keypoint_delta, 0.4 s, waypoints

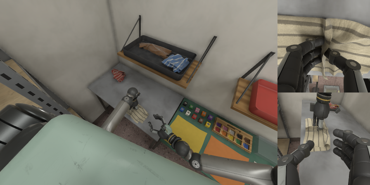R 100 683 247, -57 30 77, 72 -26 64, 40, tips 0 -30 145, 23 28 147, 0 28 147, -23 28 147. L -52 810 413, -4 100 2, 77 4 -64, 1, tips 0 8 143, 23 -8 145, 0 -10 146, -23 -8 145. Base. Head 23 54. Camera 828, 0 81 58, 100 0 0

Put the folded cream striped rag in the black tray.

R500500500497501497503499503t500500500i500500500m500500500r500500500 L500492500496500502503501496t500495498i500500499m500504498r500502499 B500500500 E499500
